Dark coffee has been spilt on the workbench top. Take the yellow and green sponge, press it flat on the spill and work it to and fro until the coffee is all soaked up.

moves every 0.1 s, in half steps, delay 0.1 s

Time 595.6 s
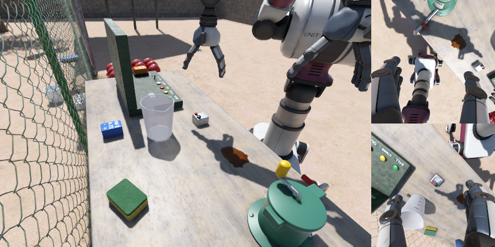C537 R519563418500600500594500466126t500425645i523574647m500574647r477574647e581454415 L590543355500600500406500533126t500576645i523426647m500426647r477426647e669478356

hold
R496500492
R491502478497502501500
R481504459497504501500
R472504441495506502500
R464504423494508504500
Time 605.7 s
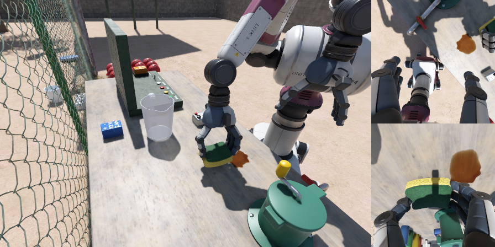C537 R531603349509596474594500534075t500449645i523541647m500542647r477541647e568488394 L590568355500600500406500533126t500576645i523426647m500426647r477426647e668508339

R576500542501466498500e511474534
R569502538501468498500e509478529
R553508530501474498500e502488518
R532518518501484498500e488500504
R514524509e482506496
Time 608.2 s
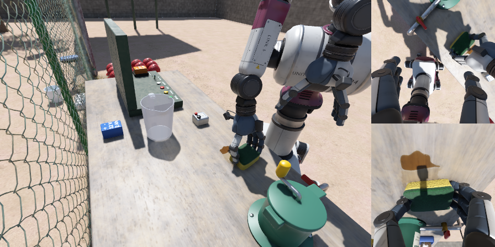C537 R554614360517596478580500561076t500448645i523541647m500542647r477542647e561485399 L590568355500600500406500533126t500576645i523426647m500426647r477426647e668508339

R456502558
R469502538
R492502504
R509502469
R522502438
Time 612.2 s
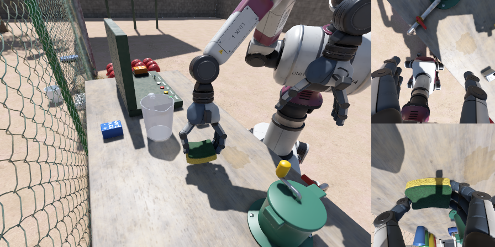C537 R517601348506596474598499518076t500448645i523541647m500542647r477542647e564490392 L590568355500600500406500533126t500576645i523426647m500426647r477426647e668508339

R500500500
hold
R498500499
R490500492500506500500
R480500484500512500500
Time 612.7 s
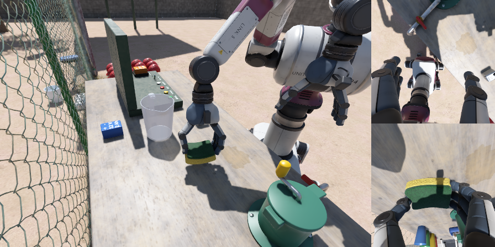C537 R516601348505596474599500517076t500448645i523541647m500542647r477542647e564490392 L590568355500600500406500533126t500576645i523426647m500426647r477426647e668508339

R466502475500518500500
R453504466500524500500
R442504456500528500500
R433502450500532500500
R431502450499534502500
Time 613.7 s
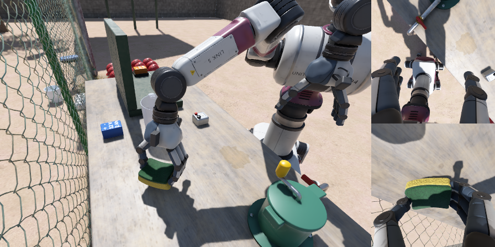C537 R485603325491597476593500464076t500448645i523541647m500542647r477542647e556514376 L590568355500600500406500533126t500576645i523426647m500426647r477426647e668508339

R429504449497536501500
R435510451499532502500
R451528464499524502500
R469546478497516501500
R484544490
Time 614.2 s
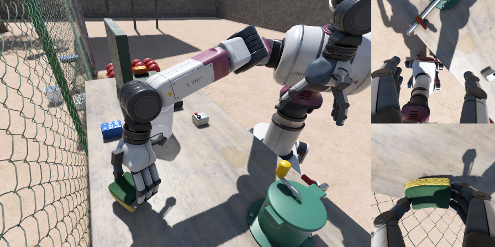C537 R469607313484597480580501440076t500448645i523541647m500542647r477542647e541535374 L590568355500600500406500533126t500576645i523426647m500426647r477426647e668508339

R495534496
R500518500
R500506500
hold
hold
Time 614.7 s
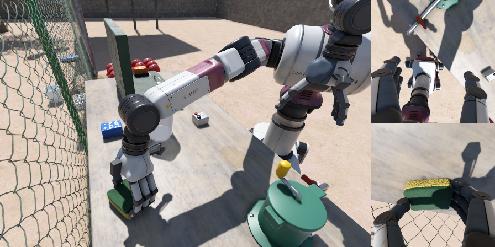C537 R468613313483596479579500438076t500448645i523541647m500542647r477542647e538541374 L590568355500600500406500533126t500576645i523426647m500426647r477426647e668508339

Rt500504501i500499500
Rt500497502i500506501m500505501r500506501
Rt500485502i500516502m500516502r500516502
Rt500481501i500529500m500528500r500529500
Rt500481499i500523499m500523499r500523499
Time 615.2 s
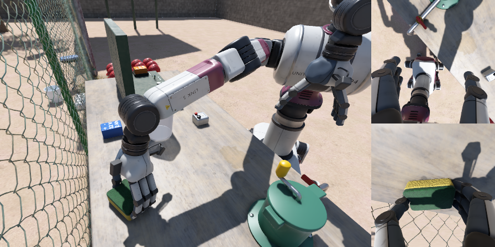C537 R468613313483596479579500438094t500440646i523551649m500552649r477552649e538541374 L590568355500600500406500533126t500576645i523426647m500426647r477426647e668508339

Rt500488498
Ri500507498m500508498r500508498
Rm500504499
hold
Ri500502500r500501500
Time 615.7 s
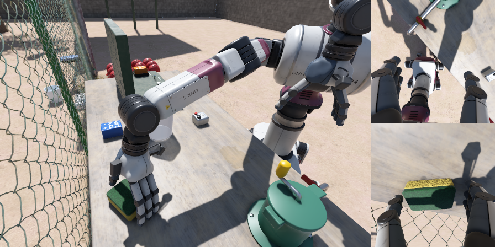C537 R468613313483596479579500438126t500425645i523573647m500573647r477574646e538541374 L590568355500600500406500533126t500576645i523426647m500426647r477426647e668508339

Rt500499500
hold
R500498500
R500488500
R500472500
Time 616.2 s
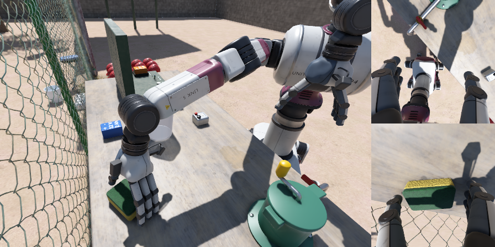C537 R468613313483596479579500438126t500424645i523574647m500573647r477574646e538541374 L590568355500600500406500533126t500576645i523426647m500426647r477426647e668508339

R500450500
R501434503
R507422509
R517418519
R523424525e533430503
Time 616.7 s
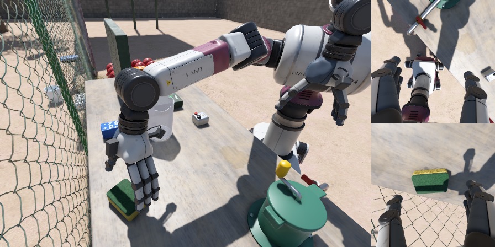C537 R469597314483596478579500438126t500424645i523574647m500573647r477574647e540533375 L590568355500600500406500533126t500576645i523426647m500426647r477426647e668508339

R526438528e537436505
R521456524e530450506
R515470518e518470502
R507486509e510486501
hold
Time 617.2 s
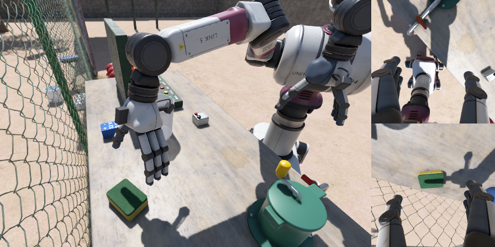C537 R474583320483596478579500438126t500424645i523574647m500573647r477574647e549518376 L590568355500600500406500533126t500576645i523426647m500426647r477426647e668508339

R500500500
hold
hold
hold
hold
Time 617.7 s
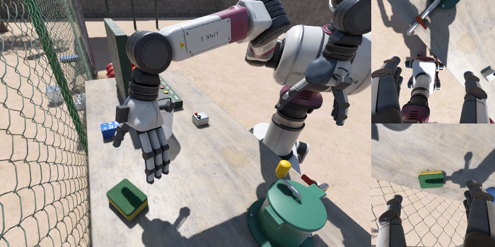C537 R474583320483596479579500438126t500424645i523574647m500573647r477574647e550517376 L590568355500600500406500533126t500576645i523426647m500426647r477426647e668508339

hold
hold
hold
hold
hold
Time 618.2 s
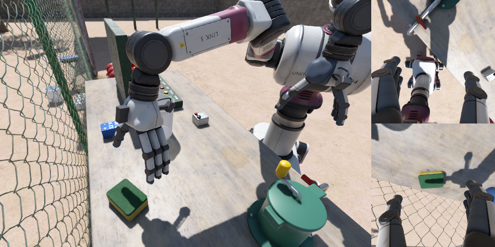C537 R474583320483596479579500438126t500424645i523574647m500573647r477574647e550517376 L590568355500600500406500533126t500576645i523426647m500426647r477426647e668508339

hold
hold
hold
hold
hold
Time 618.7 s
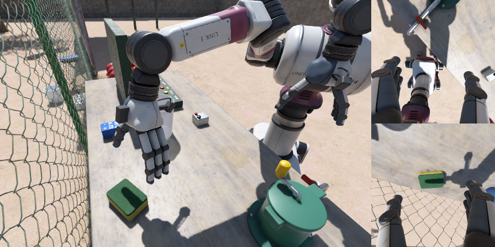C537 R474583320483596479579500438126t500424645i523574647m500573647r477574647e550517376 L590568355500600500406500533126t500576645i523426647m500426647r477426647e668508339

hold
hold
hold
hold
hold
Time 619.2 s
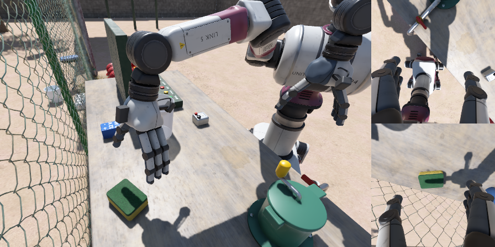C537 R474583320483596479579500438126t500424645i523574647m500573647r477574647e550517376 L590568355500600500406500533126t500576645i523426647m500426647r477426647e668508339

done
